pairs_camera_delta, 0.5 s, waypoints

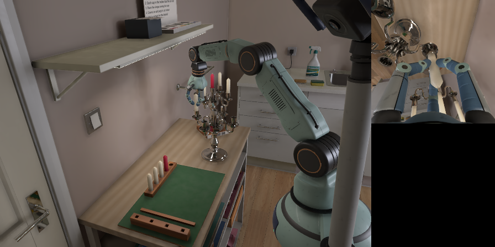R 54 -107 1347, -3 83 55, -53 -48 70, 13, tips 0 -13 146, 13 8 146, -13 8 146. Base. Camera 775, -4 -90 -43

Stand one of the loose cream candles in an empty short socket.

position x=+0 y=+13 z=+7 rotation rx=-0.2 ry=+0.0 rz=-0.1 grip=-13 thumb thumb_x=+0 thumb_y=+19 thumb_z=-10 index index_x=-22 index_y=-13 index_z=-14 middle middle_x=+23 middle_y=-15 middle_z=-16 | base forward=+0 left=+0 turn_left=+0.0
